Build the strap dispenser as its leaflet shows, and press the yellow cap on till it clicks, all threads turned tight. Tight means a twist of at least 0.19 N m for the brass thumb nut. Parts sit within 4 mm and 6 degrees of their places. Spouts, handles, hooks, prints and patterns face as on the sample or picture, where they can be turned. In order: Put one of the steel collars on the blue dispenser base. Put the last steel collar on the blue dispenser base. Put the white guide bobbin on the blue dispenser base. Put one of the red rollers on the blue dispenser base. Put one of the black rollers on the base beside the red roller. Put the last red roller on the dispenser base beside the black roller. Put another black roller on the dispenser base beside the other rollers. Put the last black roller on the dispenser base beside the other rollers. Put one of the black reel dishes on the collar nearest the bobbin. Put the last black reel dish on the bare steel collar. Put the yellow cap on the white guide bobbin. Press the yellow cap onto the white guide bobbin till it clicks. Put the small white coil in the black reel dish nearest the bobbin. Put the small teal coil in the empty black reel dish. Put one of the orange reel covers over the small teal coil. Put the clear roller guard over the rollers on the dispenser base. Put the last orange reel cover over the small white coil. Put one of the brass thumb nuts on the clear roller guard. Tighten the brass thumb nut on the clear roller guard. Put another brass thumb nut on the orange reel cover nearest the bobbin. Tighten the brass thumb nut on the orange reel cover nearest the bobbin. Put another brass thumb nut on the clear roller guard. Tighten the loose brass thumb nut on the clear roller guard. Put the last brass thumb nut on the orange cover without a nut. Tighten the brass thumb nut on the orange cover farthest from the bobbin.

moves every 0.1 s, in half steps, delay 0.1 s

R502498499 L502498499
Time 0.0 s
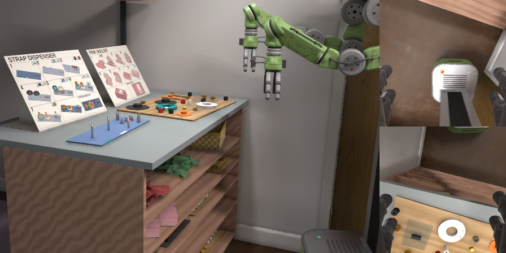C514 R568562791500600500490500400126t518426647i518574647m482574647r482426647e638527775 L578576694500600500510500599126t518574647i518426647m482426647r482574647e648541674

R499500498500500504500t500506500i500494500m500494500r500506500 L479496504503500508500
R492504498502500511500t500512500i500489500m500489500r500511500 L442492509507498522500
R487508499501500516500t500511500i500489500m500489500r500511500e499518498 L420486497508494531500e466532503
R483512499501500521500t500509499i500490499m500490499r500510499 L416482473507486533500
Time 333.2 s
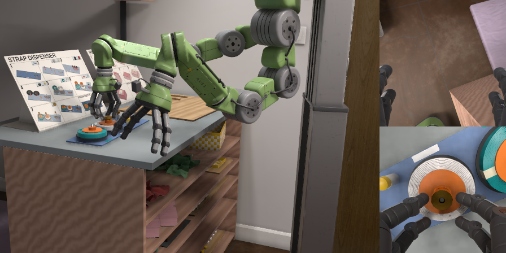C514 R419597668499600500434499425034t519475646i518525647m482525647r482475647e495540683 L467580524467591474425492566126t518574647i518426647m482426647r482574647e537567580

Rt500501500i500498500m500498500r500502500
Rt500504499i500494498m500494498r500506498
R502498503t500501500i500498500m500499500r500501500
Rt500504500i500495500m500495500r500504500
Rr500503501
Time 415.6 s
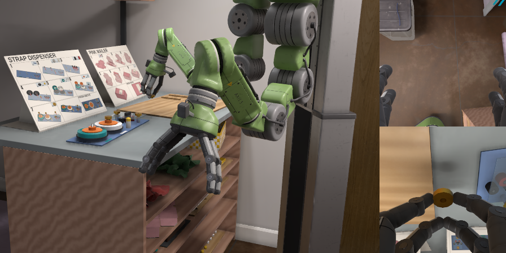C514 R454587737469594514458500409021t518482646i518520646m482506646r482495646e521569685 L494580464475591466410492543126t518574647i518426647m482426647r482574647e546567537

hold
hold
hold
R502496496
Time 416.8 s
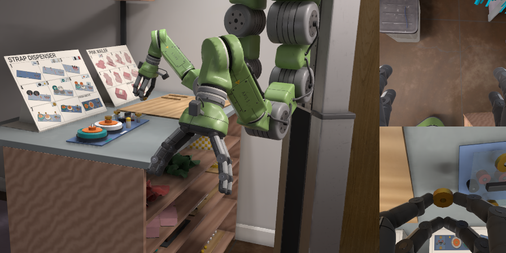C514 R439588717467594510467499405021t518482646i518520646m482506646r482495646e511569669 L503579448478590463407492535126t518574647i518426647m482426647r482574647e549567523

B527545556
B524541551
B519531540
B512518524
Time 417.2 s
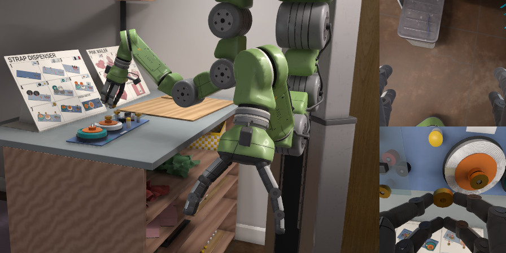C514 R417587672467594507482501402021t518482646i518520646m482506646r482495646e496569639 L522581416484591462402492521126t518574647i518426647m482426647r482574647e556567501

hold
hold
hold
hold
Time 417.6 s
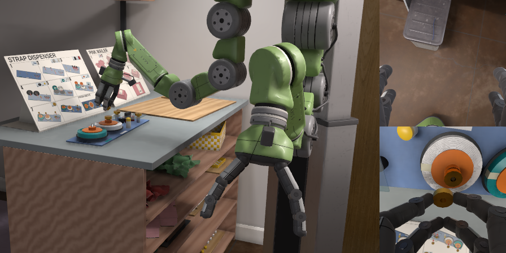C514 R416588671466594505483499401021t518482646i518520646m482506646r482495646e495569637 L524579417485591460402492519126t518574647i518426647m482426647r482574647e557567500

hold
hold
hold
hold
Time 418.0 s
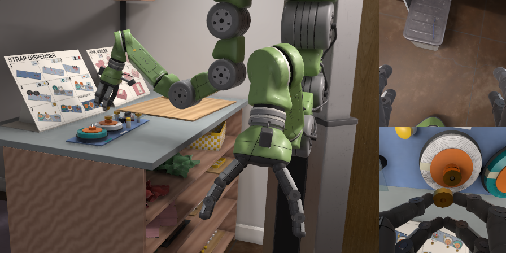C514 R416587669466594506484500401021t518482646i518520646m482506646r482495646e495569636 L524580415485591461402492519126t518574647i518426647m482426647r482574647e557567499

hold
hold
R499498487
R495498465
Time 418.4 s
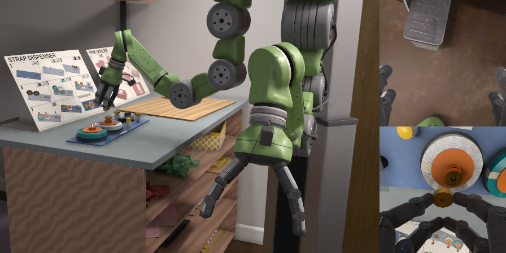C514 R416587669466594505484500401021t518482646i518520646m482506646r482495646e495569636 L524580416485591461402492519126t518574647i518426647m482426647r482574647e557567499

R491498444500498500500
R489498427
R487498416500498500500
R484498415
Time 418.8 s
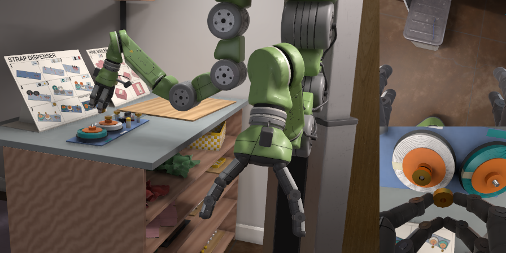C514 R413587654466594505485500401021t518482646i518520646m482506646r482495646e495570630 L524580415485591461402492519126t518574647i518426647m482426647r482574647e557567499

R487500423498498501500
R490500435498498501500
R493506455
R496514472500498500500
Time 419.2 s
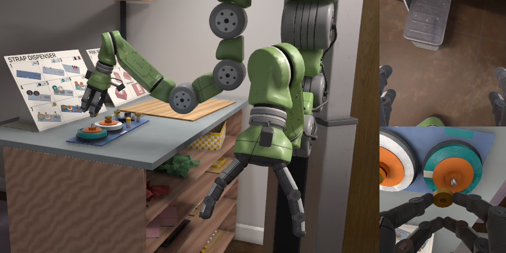C514 R409588640466594505486500401021t518482646i518520646m482506646r482495646e494571625 L524580415485591461402492519126t518574647i518426647m482426647r482574647e557567499

R499518487
R501518497
hold
hold
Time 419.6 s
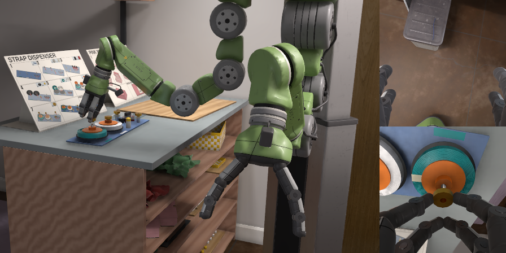C514 R409591638466594505486500401021t518482646i518520646m482506646r482495646e495573624 L524580415485591461402492519126t518574647i518426647m482426647r482574647e557567499

hold
R503500501
R502502499
R502506499
R500506500
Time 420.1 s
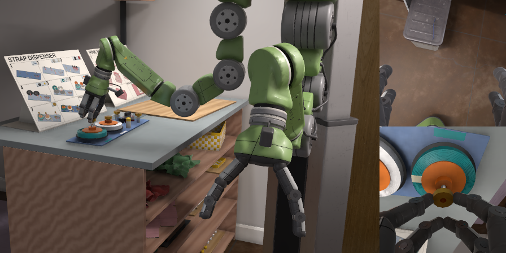C514 R409592637466594505486500401021t518482646i518520646m482506646r482495646e496573624 L524580415485591461402492519126t518574647i518426647m482426647r482574647e557567499

R501504502
R503504501
R503506501
R501506502
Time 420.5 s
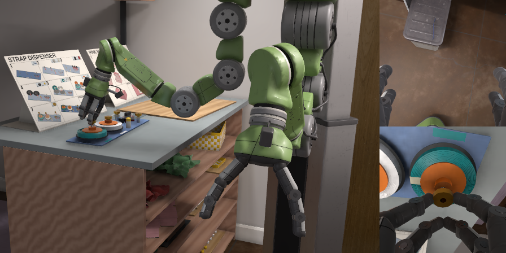C514 R409593637466594505486500401021t518482646i518520646m482506646r482495646e496574624 L524580415485591461402492519126t518574647i518426647m482426647r482574647e557567499

R501506502
hold
hold
R501502502
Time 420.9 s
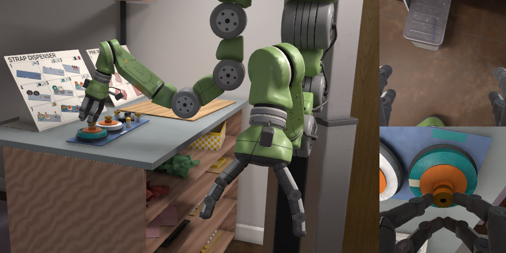C514 R409595637466594505486500401021t518482646i518520646m482506646r482495646e496574624 L524580415485591461402492519126t518574647i518426647m482426647r482574647e557567499

hold
Ri499488496r500510495
Rt500509496i499486495m500488494r500512494
Rt500508497i499488496m500490495r500510495
R501500502t500503499i500496499m500497499r500503499
R501498502t500499500i500501500m500501500r500499500
R502498499t500499500i500501500m500501500r500498500
Rt500498500i500502500m500502500r500498500
Rt500498500i500502500m500502500r500498500
Rt500494500i500506500m500507500r500493500
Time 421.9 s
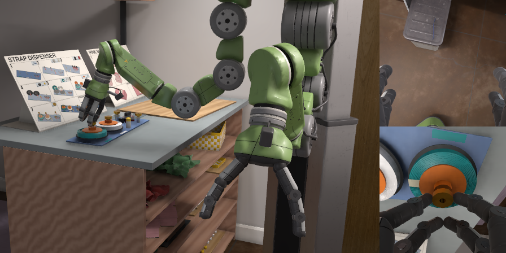C514 R409594637466594505486500401026t518480646i518522646m482508646r482492646e496574624 L524580415485591461402492519126t518574647i518426647m482426647r482574647e557567499

Rt500490500i500510500m500518500r500482500
Rt500493500i500507500r500482500
Rt500498500i500503500
Ri500498500m500505500
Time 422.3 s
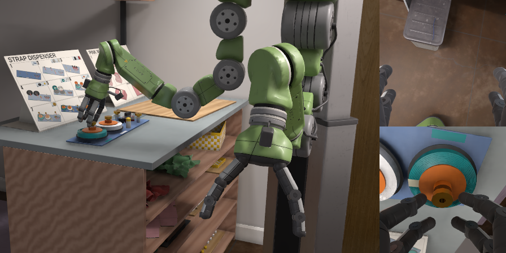C514 R409594637466594505486500401043t518471646i518530646m482524646r482476646e496574624 L524580415485591461402492519126t518574647i518426647m482426647r482574647e557567499

R503500501500496496500
R506500501498492489500m500501501r500499501
R506502501498488482500
R507502500498482475500
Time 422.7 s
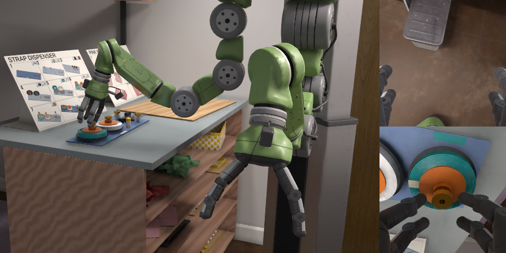C514 R410595637471596502490500400040t518472646i518528646m482527646r482472647e493571625 L524580415485591461402492519126t518574647i518426647m482426647r482574647e557567499

R508502502499480472500
R507502500500482474500
R509502499502484477500
R509502499503486482500
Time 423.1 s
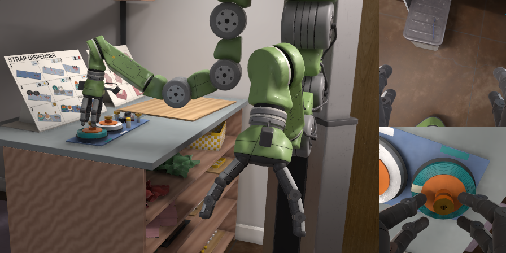C514 R412596637491600499504500400039t518472646i518528646m482527647r482472647e487563626 L524580415485591461402492519126t518574647i518426647m482426647r482574647e557567499

R507500500501490487500
R504500500499488491500t500502500i500498500m500497500r500504500
R503500501500454496500t500508500i500492500m500491500r500509500
R501498502502416499500t500504500i500498500m500498499r500502499
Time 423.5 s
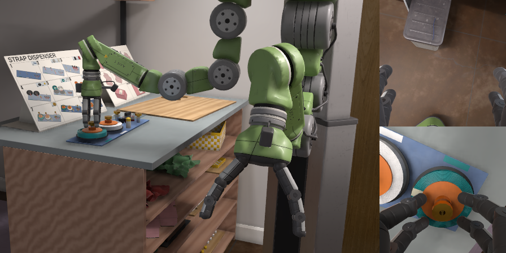C514 R413596636500600499517499402037t518473646i518527646m482526647r482474647e485558626 L524580415485591461402492519126t518574647i518426647m482426647r482574647e557567499

R501498502501400502500t500504499i500493499m500493498r500507498
R503500501500396500500t500502500i500498500m500497500r500503500
R503498501500396500500t500504500i500496500r500504500
R500498500500396500500i500496501m500497501r500503501
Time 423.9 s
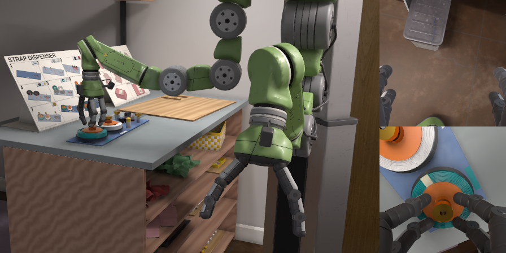C514 R413596637501600500580499440026t518479646i518521646m482519646r482481646e486554626 L524580415485591461402492519126t518574647i518426647m482426647r482574647e557567499

R500500500500396500500i500499500m500499500r500500501
R503498501500396500500t500503499i500495498m500494498r500505498
R503498501498398501500t500501501i500498500m500498500r500502500
R503498501498398501500t500501500i500497500m500497500r500504499
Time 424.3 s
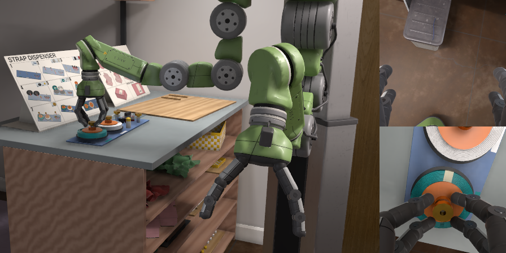C514 R413596637501600500599499515018t518483646i518517646m482516646r482484646e487550625 L524580415485591461402492519126t518574647i518426647m482426647r482574647e557567499

R503500501500396500500t500504499i500493498m500494498r500507498
R501498502501396502500t500501500i500500501m500501500r500499500
R501498502500396500500i500502501m500503501r500497501
R503498501500396500500t500500501i500500502m500501502r500499502
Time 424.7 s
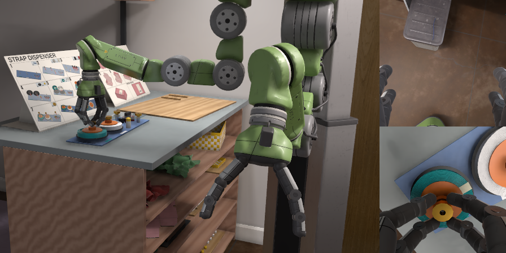C514 R413596637500600501559499581013t518485646i518514646m482513645r482487645e488546625 L524580415485591461402492519126t518574647i518426647m482426647r482574647e557567499

R502498499500396500500t500504500i500496500m500497501r500503501
R502500499500404500500t500505500i500495500m500495500r500505500
R501500502498440501500t500505500i500494500m500494500r500506500
R501500502498488501500t500504500i500495500m500495500r500505500
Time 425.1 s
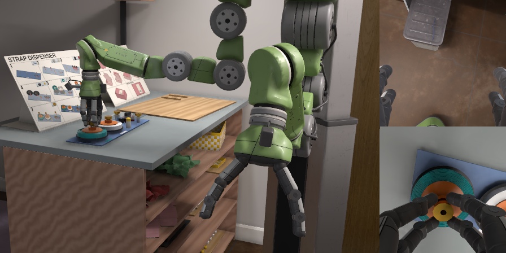C514 R413596636500600501491499600007t518488646i518511647m482512647r482489647e488543625 L524580415485591461402492519126t518574647i518426647m482426647r482574647e557567499

R501498502500544500500t500505500i500494500m500495500r500505500
R503498501500586500500t500505500i500495499m500499499r500506499
R503498501500606500500t500501499i500497498m500496498r500503498
R501500502500608500500t500503498i500492496m500491496r500508496
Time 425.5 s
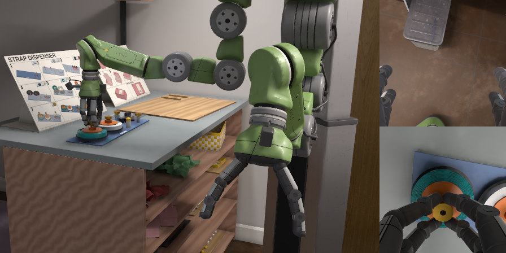C514 R413596636500600500530500595000t518492647i518508648m482510647r482492647e488546625 L524580415485591461402492519126t518574647i518426647m482426647r482574647e557567499

R503500501500608500500t500507496i500488494m500486494r500512494
R503498501500610500500t500508496i500487494m500485493r500513494
R500498500500610500500t500508496m500487494r500512494
R500498500500608500500i500488494
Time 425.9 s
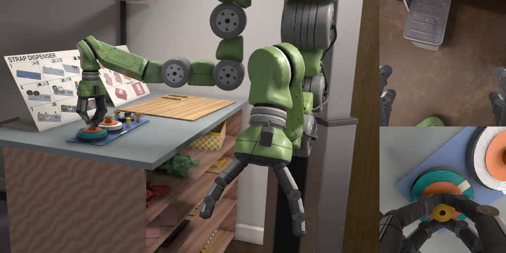C514 R413596637501600500591499542000t519493646i518505646m482506646r482495646e487550625 L524580415485591461402492519126t518574647i518426647m482426647r482574647e557567499

R503496501500608500500
R503498501500608500500
R501498502500608500500
R501496502500608500500
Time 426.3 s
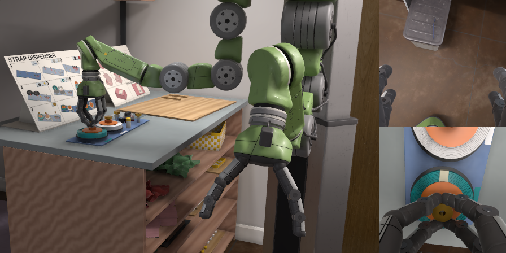C514 R413597637500600500592499462000t519493646i518505646m482506646r482495645e486555626 L524580415485591461402492519126t518574647i518426647m482426647r482574647e557567499

R503498501500608500500
R503498501500608500500
R501498502500608500500
R501498502500608500500
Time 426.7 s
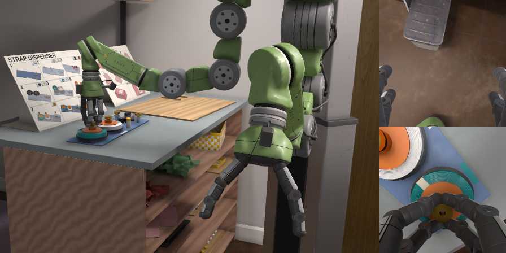C514 R413597637500600500535500406000t519493646i518505646m482506646r482495645e485560626 L524580415485591461402492519126t518574647i518426647m482426647r482574647e557567499

R503498501500608500500
R503498501500608500500r500511495
R501498502500608500500
R503498501500608500500
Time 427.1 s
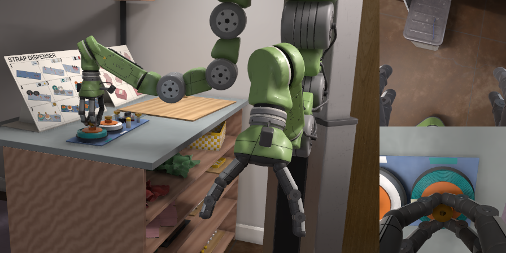C514 R413597637500600500455500411000t519493646i518505646m482506646r482495645e484562626 L524580415485591461402492519126t518574647i518426647m482426647r482574647e557567499

R503498501500608500500
R503498501498608501500
R503498501498610501500
R503498501500610500500
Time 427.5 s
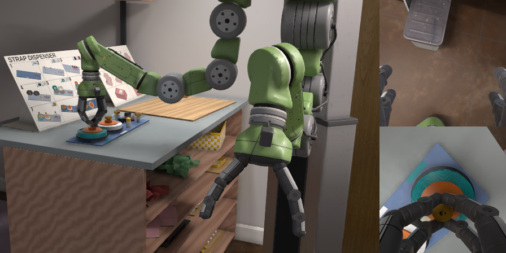C514 R413597637499600500404499473000t519493646i518505646m482506646r482495645e484562626 L524580415485591461402492519126t518574647i518426647m482426647r482574647e557567499

R503498501500608500500
R502498499500604500500t500505498i500493497m500491496r500507497
R503498501500578500500t500501500i500500499m500498499r500501500
R503498501500548500500t500495501i500506501m500504501r500495501
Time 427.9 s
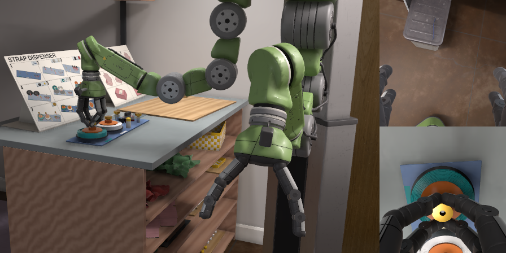C514 R413597637500600501413500549000t519493646i518505646m482507646r482495646e484562626 L524580415485591461402492519126t518574647i518426647m482426647r482574647e557567499

R503498501500522500500t500490501i500512501m500509501r500489501
Ri500513500m500509500r500489500
Rt500495500i500511500r500490500
Rt500499500i500503500r500497500
